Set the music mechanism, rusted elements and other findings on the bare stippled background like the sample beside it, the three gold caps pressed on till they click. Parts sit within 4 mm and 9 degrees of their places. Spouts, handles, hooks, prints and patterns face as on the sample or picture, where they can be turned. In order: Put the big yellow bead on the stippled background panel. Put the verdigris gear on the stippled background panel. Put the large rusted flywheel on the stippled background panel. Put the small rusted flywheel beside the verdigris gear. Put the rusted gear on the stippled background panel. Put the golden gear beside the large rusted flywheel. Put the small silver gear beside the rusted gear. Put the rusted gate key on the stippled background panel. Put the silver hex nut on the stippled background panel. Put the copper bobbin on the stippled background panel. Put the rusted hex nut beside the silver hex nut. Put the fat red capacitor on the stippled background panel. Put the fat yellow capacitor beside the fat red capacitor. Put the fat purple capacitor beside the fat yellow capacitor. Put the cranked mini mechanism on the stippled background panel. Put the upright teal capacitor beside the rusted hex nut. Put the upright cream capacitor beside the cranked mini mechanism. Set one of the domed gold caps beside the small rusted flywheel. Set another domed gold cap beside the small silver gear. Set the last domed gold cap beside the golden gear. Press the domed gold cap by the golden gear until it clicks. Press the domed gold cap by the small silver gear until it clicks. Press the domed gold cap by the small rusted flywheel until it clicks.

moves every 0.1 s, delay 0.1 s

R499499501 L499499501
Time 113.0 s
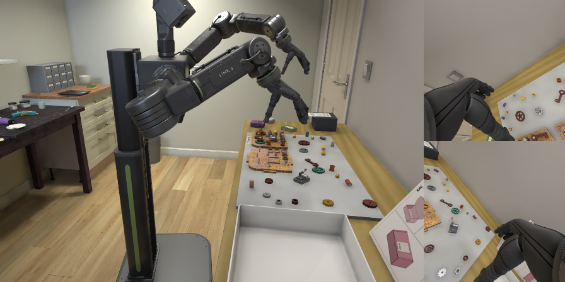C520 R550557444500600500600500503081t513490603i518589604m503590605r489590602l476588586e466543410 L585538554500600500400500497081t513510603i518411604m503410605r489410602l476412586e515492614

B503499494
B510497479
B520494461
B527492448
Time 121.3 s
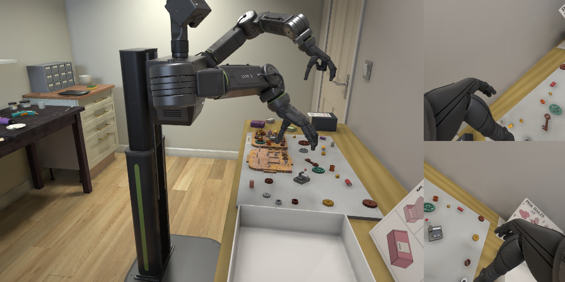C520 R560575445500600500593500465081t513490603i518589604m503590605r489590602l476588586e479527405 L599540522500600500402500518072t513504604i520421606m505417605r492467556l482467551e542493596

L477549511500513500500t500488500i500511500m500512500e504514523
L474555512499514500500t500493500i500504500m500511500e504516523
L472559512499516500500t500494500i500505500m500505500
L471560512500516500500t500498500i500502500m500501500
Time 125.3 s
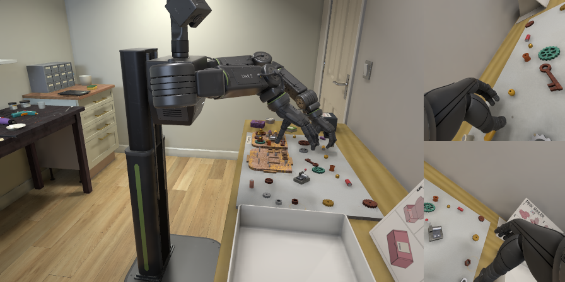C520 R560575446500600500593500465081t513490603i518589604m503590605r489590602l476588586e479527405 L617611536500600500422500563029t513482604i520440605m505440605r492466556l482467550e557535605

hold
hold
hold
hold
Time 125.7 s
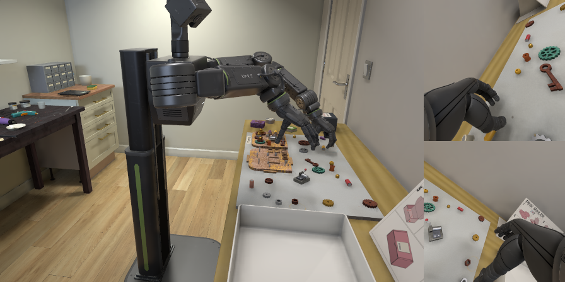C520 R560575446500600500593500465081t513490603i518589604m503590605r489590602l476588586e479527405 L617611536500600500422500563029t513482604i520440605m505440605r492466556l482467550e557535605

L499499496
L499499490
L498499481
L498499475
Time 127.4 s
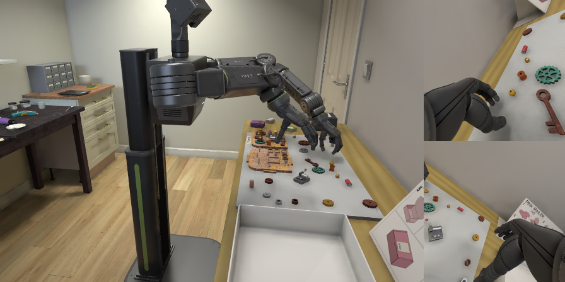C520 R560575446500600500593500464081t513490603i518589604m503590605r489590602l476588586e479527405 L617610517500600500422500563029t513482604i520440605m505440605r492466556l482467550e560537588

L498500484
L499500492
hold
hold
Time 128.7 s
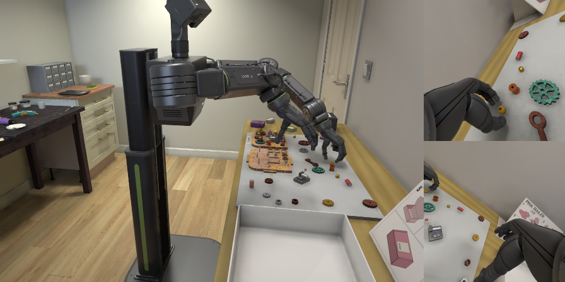C520 R560575446500600500593500464081t513490603i518589604m503590605r489590602l476588586e479527405 L616616508500600500422500563029t513482604i520440605m505440605r492466556l482467550e561542581

L499506501e500511499
hold
hold
hold
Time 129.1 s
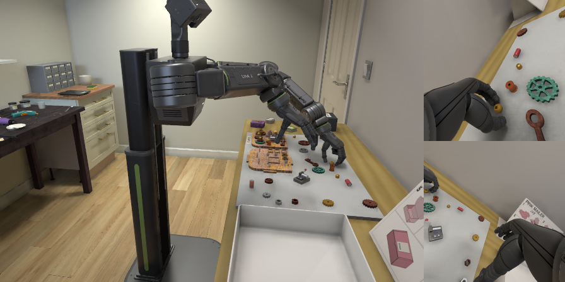C520 R560575446500600500593500465081t513490603i518589604m503590605r489590602l476588586e479527405 L616618508500600500422500563029t513482604i520440605m505440605r492466556l482467550e561544581

hold
L499498501
L499497501
L499497500
L500498499
L500500499
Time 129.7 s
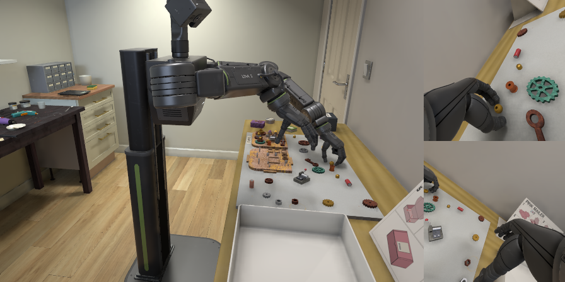C520 R560575446500600500593500465081t513490603i518589604m503590605r489590602l476588586e479527405 L616617508500600500422500563029t513482604i520440605m505440605r492466556l482467550e561544581

L499501500
hold
hold
hold
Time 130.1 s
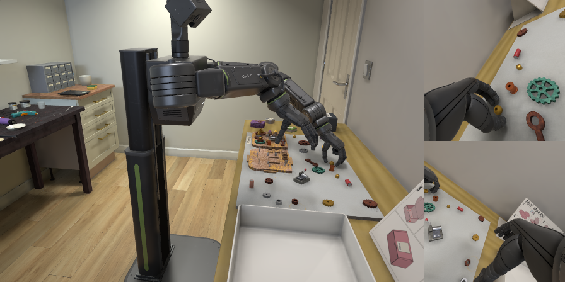C520 R560575446500600500593500465081t513490603i518589604m503590605r489590602l476588586e479527405 L616618507500600500422500563029t513482604i520440605m505440605r492466556l482467550e561544581

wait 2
Lt500494500i500504500m500505500
hold
Li500504500m500506500
Lt500496500i500505500m500506500
Lt500497500m500506500
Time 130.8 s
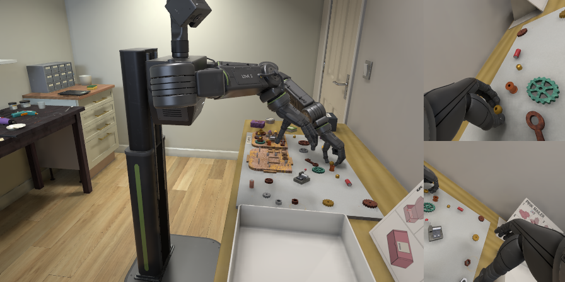C520 R560575446500600500593500465081t513490603i518589604m503590605r489590602l476588586e479527405 L616618507500600500422500563018t513476604i520444605m505446606r492466556l482467550e561544581

Lt500496500i500505500m500506500
Lt500496500i500505500m500506499
Lt500501500i500505500m500500499
Li500505500
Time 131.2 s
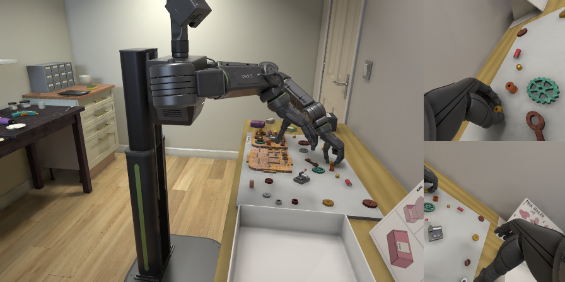C520 R560575446500600500593500465081t513490603i518589604m503590605r489590602l476588586e479527405 L616618507500600500422500563011t513474605i520450605m505450606r492466556l482467550e561544581

Li500505500
Lt500497500i500502500m500501500
Lt500492498i499501499m500503499r500500499l500500499
Lt500491498r500500497l500500498
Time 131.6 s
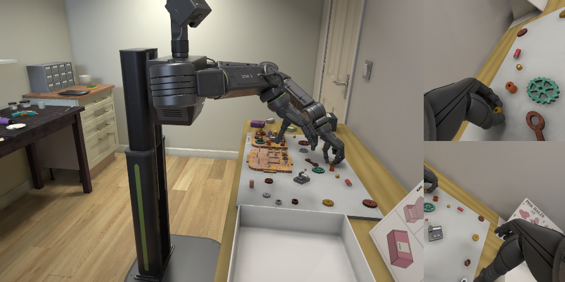C520 R560575446500600500593500465081t513490603i518589604m503590605r489590602l476588586e479527405 L616618507500600500422500563011t513475605i520454606m505450605r492466556l482467550e561544581

Li499502499m500503499
L499497501i499503499m500504499l501500498
L499492501t501492498i499504499m500505498r500500498l501499498
L495485501r500500498
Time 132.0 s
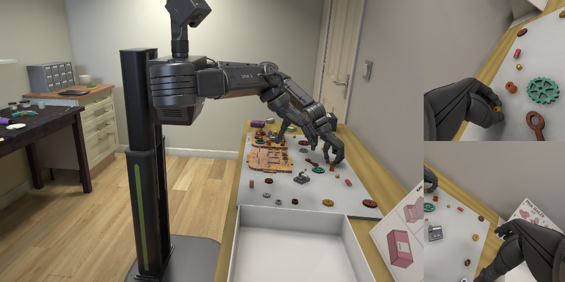C520 R560575446500600500593500465081t513490603i518589604m503590605r489590602l476588586e479527405 L616617507500600500422500563009t513473605i520453605m506450606r492466553l482467548e561544581

L488479501500502500500t501491497i499505498m499506497r500500498l500500498
L477476500t500490497r500500498l500500498
L465475499500503500500r500500498
L453478498500503500500t500489497r500500498l500499498e498477517
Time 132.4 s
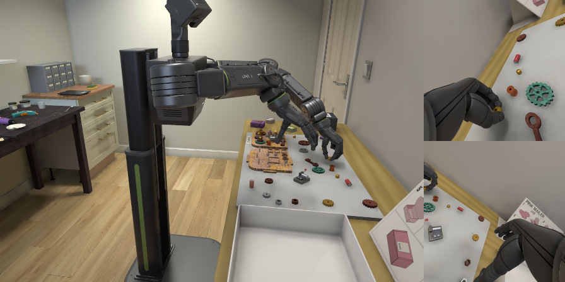C520 R560575446500600500593500465081t513490603i518589604m503590605r489590602l476588586e479527405 L612611507500600500423500564008t513473604i519454605m505451605r492466550l482467545e561538585

L444482498500503500500t500488496m500507497r500499498e497479518
L439486498500503500500i500502500m500502500e497482515
R499499501 L436490498500503501500i500503499m500501500l500499499e497487513
L435493498500503501500t500503502i501501501m501500502r500501507l500501506
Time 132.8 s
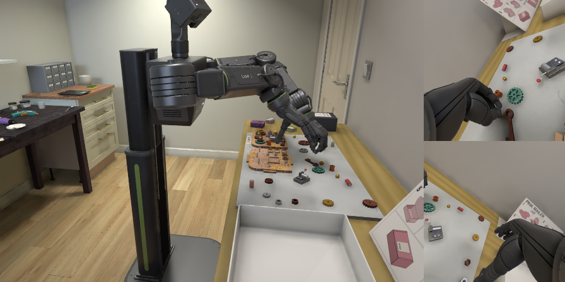C520 R560575446500600500593500465081t513490603i518589604m503590605r489590602l476588586e479527405 L594605506501600500425501567000t513464602i519457604m505456603r492465548l482466544e560532591

L435497498500503501500t500503503i501502501m501501502
L436500497500503501500t500501502m500502502
L438503498500503501500t500497501e501503495
L449505498500503501500t500498499i499502499m500501499
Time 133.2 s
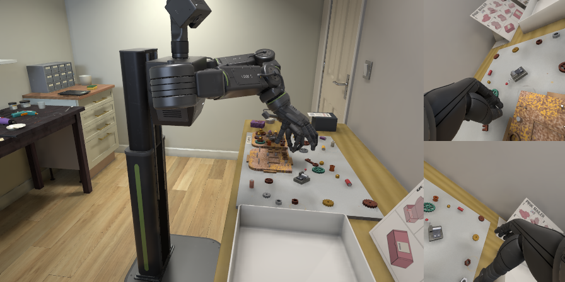C520 R560575446500600500593500465081t513490603i518589604m503590605r489590602l476588586e479527405 L572604505501600500428501569000t513467604i521458606m505457605r492467555l482467549e560532592

L469503499t501493498i498504499m500504498r500500499
L486502500t501490496i498505498m500505497r500500497l500500498
Lt501495498i499502499m500503499l501500498
Lt500496499r500500498
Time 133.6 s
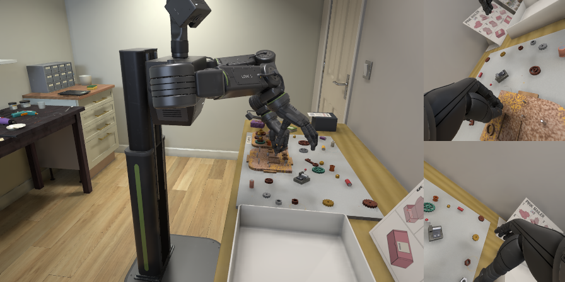C520 R560575445500600500593500465081t513490603i518589604m503590605r489590602l476588586e479527405 L562605505500600500429500571000t513465604i520459605m506458605r492466554l482467549e560532591

Ll500500499
L504499502t500499500i500499500m500499500
L512500503t500507500i501491501m500491501r500500501l500500501
L524500505t500514500i501486501m500485500r500499503l500501502
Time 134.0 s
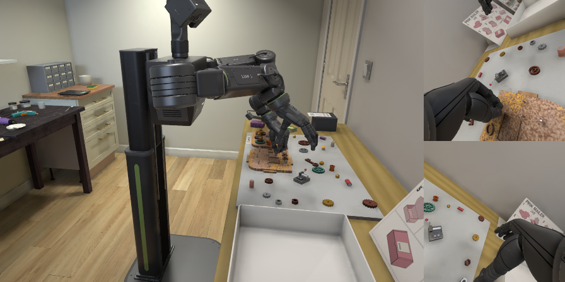C520 R560575446500600500593500465081t513490603i518589604m503590605r489590602l476588586e479527405 L563605505500600500429500571000t513466604i520456605m506456605r492467552l482467547e560532591

L535500506t500515500i501482500m499484500
L546500508i500489500r500500502e499498505
L554501509i499495499m500495500l500500501e499496504
L559502510e500499499
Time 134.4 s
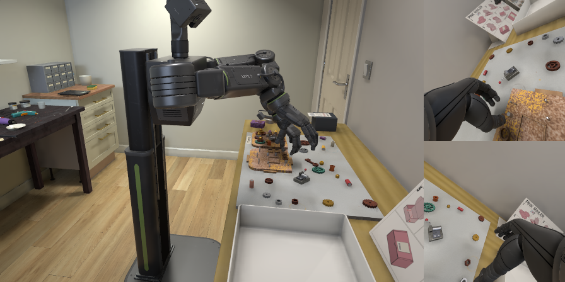C520 R560575446500600500593500465081t513490603i518589604m503590605r489590602l476588586e479527405 L575605507499600500429500571027t512480604i521440606m505441605r492466555l482468549e559532593

L560503510e500500498
L559505510
L555507510
L546510508
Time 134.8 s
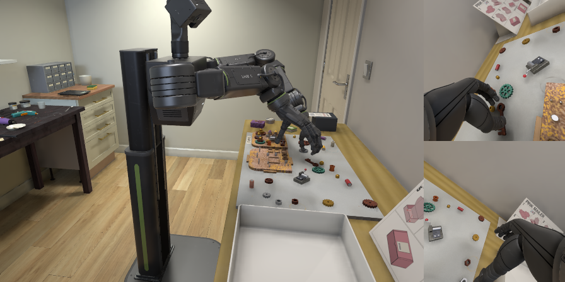C520 R560575446500600500593500464081t513490603i518589604m503590605r489590602l476588586e479527405 L598607510499600500429500571028t513481604i520440605m506440605r492466555l482468550e560533592

L535512507
L521510504
L510506503
hold
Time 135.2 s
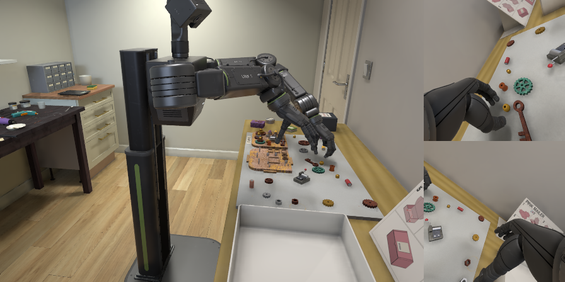C520 R560575446500600500593500465081t513490603i518589604m503590605r489590602l476588586e479527405 L607611511499600500429500571029t513481604i520440605m506440605r492466555l482468550e560537590

hold
hold
L498501498
L497503494
L496507492
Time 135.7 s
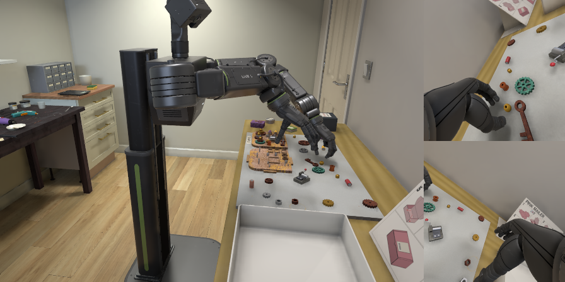C520 R560575446500600500593500465081t513490603i518589604m503590605r489590602l476588586e479527405 L607611510500600500429500571029t513481604i520440605m506440605r492466555l482468550e560537589

L496510493e501504489
L497512496
L499513499
L499512500
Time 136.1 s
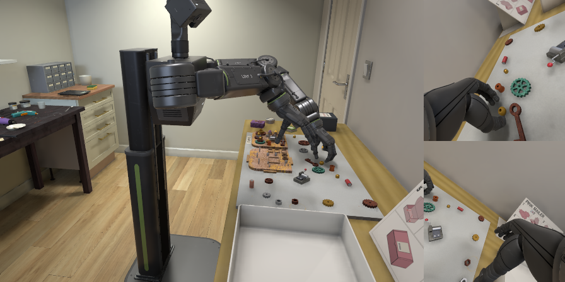C520 R560575445500600500593500464081t513490603i518589604m503590605r489590602l476588586e479527405 L607615508500600500429500571029t513481604i520440605m506440605r492466555l482468550e561539586

L499509501
L499505501
L499502501
hold
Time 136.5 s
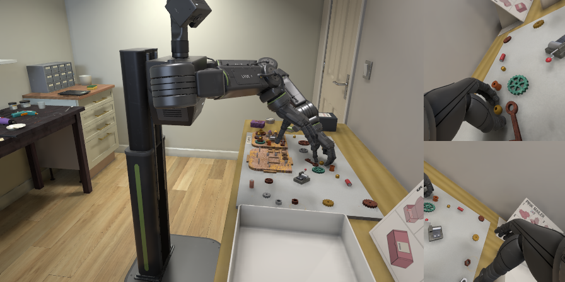C520 R560575446500600500593500465081t513490603i518589604m503590605r489590602l476588586e479527405 L607618508500600500429500571029t513481604i520440605m506440605r492466555l482468550e561540586

hold
hold
L499500501
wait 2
L499500501t500495500i500504500m500505500
hold
Lt500495500i500504500m500505500
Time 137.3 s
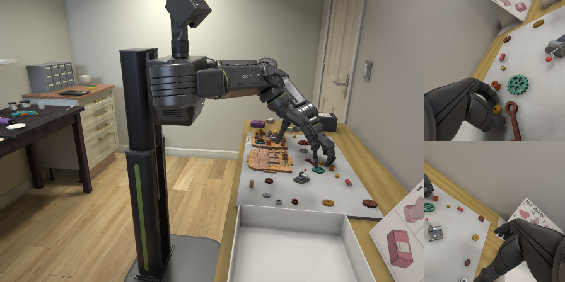C520 R560575446500600500593500465081t513490603i518589604m503590605r489590602l476588586e479527405 L607618508500600500429500571023t513478604i520443605m506443605r492466555l482468550e561541585

Lt500496500i500504500m500505500
Lt500496500i500504500m500505500
L499500501t500495500i500504500m500505500
Lt500494500i500504500m500505500
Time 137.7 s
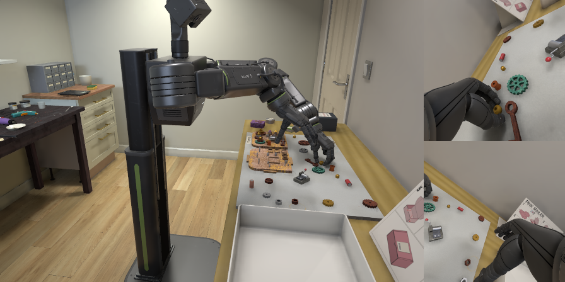C520 R560575446500600500593500465081t513490603i518589604m503590605r489590602l476588586e479527405 L607618508500600500429500571016t513477605i520447605m506448605r492466555l482468550e561541585

Lt500493499i500504500m500505500
Lt500497499i500504500m500501500
Li500504500
Li500505500
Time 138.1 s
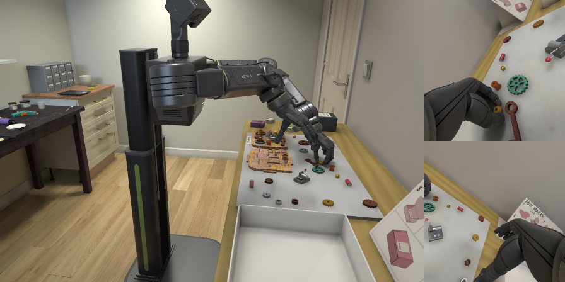C520 R560575446500600500593500465081t513490603i518589604m503590605r489590602l476588586e479527405 L607618508500600500429500571012t513476605i520452605m506451606r492466555l482468550e561541585

Lt500497499i500501500m500502499
Lt501492498i500501499m499504498
Lt501487497i499503498m499506498r500500498l501499498
Lt501485496i499505498m499507497
